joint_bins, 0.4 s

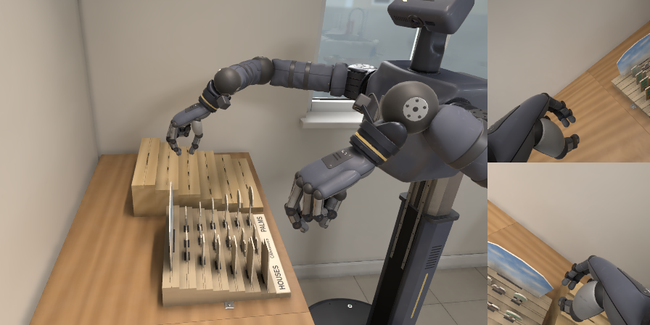R joints 90 37 -84 93 54 -80 67, 648 -162 1106, 5 -1 -100, 99 -15 5, 19, tips 15 30 124, 24 64 125, 6 64 125, -10 40 65, -22 40 59. L joints 87 72 -61 107 81 -81 24, 529 350 1203, 0 0 -100, -99 17 0, 19, tips 15 -30 124, 24 -64 125, 7 -64 125, -10 -40 66, -21 -39 60. Torso joints 763. Base. Camera 807 781 1549, -30 -84 -45, -95 31 6

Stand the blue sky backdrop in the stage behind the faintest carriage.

126 179 139 164 144 127 109 150 128 113 128 128 143 128 128 144 128 128 128 129 128 128 129 128 128 128 128 128 128 128 52 128 128 128 128 128 128 128 128 128 128 128 128 128 128 128 128 128 128 128
